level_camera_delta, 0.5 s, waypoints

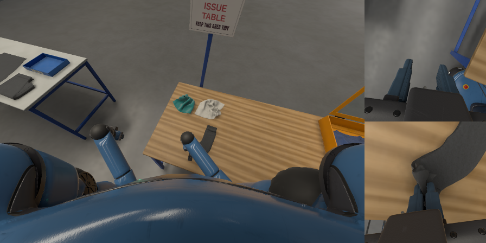R 74 829 254, 21 98 3, 96 -21 16, 8. L -403 706 304, -15 93 32, 97 21 -15, 42. Base. Head 0 60. Camera 898, 0 87 50, 100 0 0

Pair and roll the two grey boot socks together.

R493497499500500497499 L500500500 B500500500 E500499
